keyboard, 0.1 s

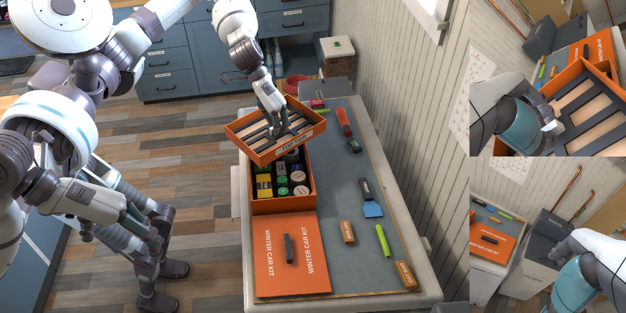R -299 601 427, 0 100 -1, 98 0 -19, 119, tips 21 -14 152, 30 130 154, 6 130 155. L 28 837 991, 12 99 4, -55 4 83, 8, tips 22 -43 153, 35 -71 154, 9 -71 154. Base. Camera 1018, -9 69 72, 99 13 0

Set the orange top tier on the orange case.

L> s7 q4 x8
